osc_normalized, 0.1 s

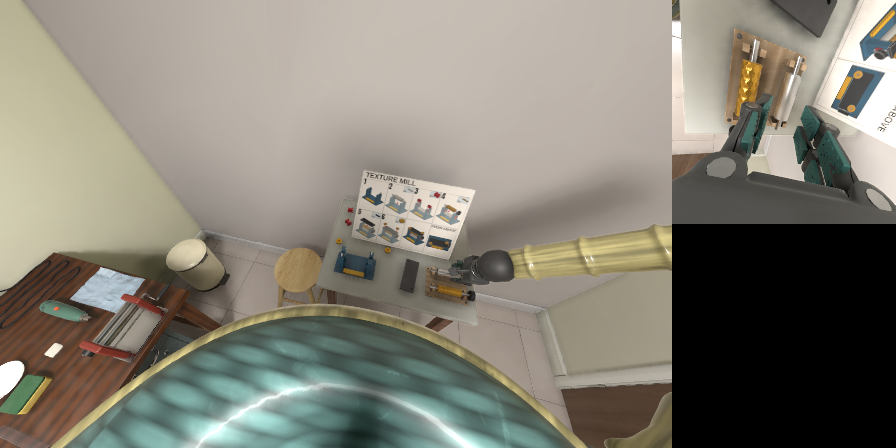R 584 -333 112, 37 0 -93, 93 -2 37, 40. Camera 124 17 862, 60 15 -78, 24 -97 0

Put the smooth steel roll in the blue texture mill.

[0.016, 0.010, -0.031, 0.000, 0.000, 0.000, 0.28]
